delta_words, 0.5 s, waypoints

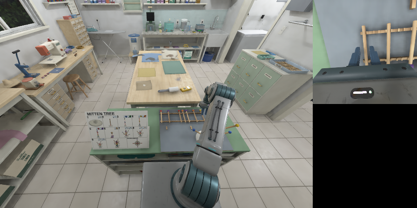R 432 740 592, 1 96 -26, -100 1 -2, 24. Base. Camera 1604, 0 72 69, 100 0 0

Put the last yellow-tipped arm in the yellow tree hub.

R down 31 away 1 close 24 B500500500
